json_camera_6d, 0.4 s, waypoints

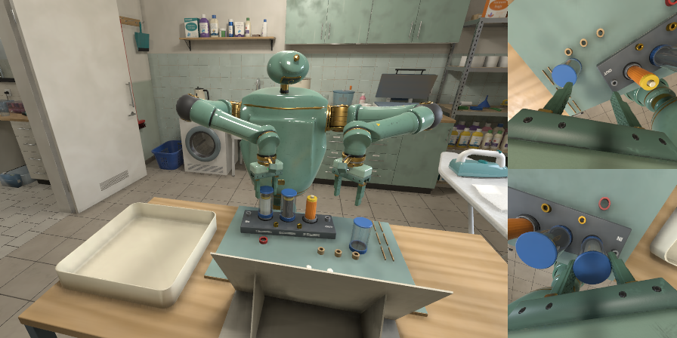R 45 89 977, 0 93 38, -91 15 -38, 57. L 310 92 873, 0 92 40, -60 -31 73, 70. Base. Camera 1479, 0 -92 -40
{"right": {"position": [0.045, 0.089, 0.977], "rotation": [0.412, 0.342, -0.845, -0.911, 0.155, -0.381], "gripper": 0.057}, "left": {"position": [0.310, 0.092, 0.873], "rotation": [-0.798, 0.240, -0.553, -0.603, -0.314, 0.734], "gripper": 0.070}, "base": [0.000, 0.000, 0.000]}

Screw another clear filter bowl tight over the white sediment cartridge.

{"right": {"position": [0.044, 0.094, 0.976], "rotation": [-0.499, 0.320, -0.806, -0.867, -0.185, 0.463], "gripper": 0.052}, "left": {"position": [0.310, 0.093, 0.872], "rotation": [-0.798, 0.241, -0.553, -0.603, -0.315, 0.733], "gripper": 0.070}, "base": [0.000, 0.000, 0.000]}
